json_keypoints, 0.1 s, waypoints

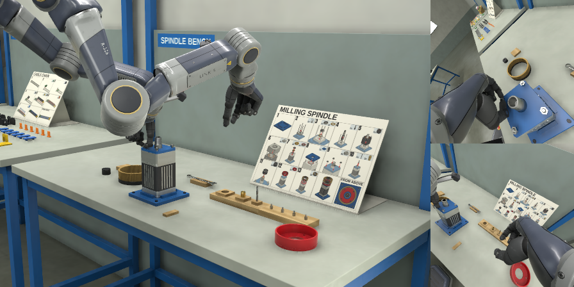R 464 -350 1152, -8 33 -94, 96 26 1, 12, tips 15 28 125, 15 66 125, 6 44 74, -10 40 66, -21 39 60. L 477 33 1009, 0 0 -100, -7 -100 0, 0, tips 18 -35 106, 18 -57 108, 7 -44 70, -10 -40 62, -21 -39 55. Base. Camera -478 -1222 1382, 70 68 -22, 70 -71 1
{"right": {"points": [474.5, -389.3, 1265.3, 449.2, -353.8, 1152.4, 479.7, -345.5, 1152.6], "thumb": [15.0, 28.3, 124.6], "index": [15.3, 66.1, 125.1], "middle": [6.4, 43.9, 74.5], "ring": [-9.6, 39.9, 65.7], "little": [-21.5, 39.2, 59.5]}, "left": {"points": [476.8, 32.9, 1128.5, 476.0, 23.0, 1008.5, 477.5, 43.1, 1008.5], "thumb": [17.6, -35.0, 105.6], "index": [18.4, -56.6, 107.7], "middle": [6.5, -43.8, 69.6], "ring": [-9.9, -40.0, 61.8], "little": [-20.7, -39.4, 55.4]}, "base": [0.0, 0.0, 0.000]}

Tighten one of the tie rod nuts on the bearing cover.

{"right": {"points": [474.8, -389.2, 1265.7, 449.4, -353.8, 1152.8, 479.9, -345.5, 1153.0], "thumb": [15.0, 28.5, 124.7], "index": [15.2, 65.8, 125.0], "middle": [6.4, 44.0, 74.7], "ring": [-9.6, 40.8, 65.4], "little": [-20.9, 39.1, 59.2]}, "left": {"points": [477.0, 32.5, 1127.4, 474.0, 23.2, 1007.4, 480.3, 42.4, 1007.4], "thumb": [19.1, -46.8, 99.5], "index": [21.5, -44.5, 100.5], "middle": [6.5, -43.8, 67.8], "ring": [-10.0, -40.3, 61.4], "little": [-20.2, -40.0, 54.6]}, "base": [-0.4, 0.0, 0.000]}
